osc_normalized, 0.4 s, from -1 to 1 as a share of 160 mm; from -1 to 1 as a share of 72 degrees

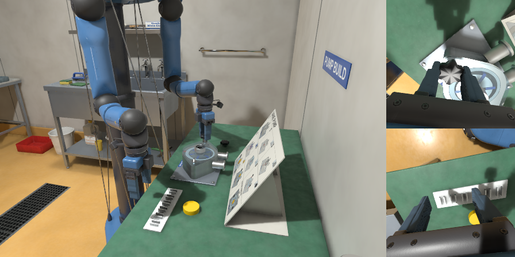R 436 -350 115, 0 0 -100, -38 92 0, 75. L 363 102 113, 0 0 -100, 90 -44 0, 39. Base. Camera 995 -782 596, -57 72 -38, 79 62 -2

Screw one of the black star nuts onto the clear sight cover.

[0.000, 0.000, 0.000, 0.000, 0.000, 0.000, -0.60, -0.002, -0.006, -0.001, 0.007, 0.005, -0.696, 0.38, 0.000, 0.000, 0.000]
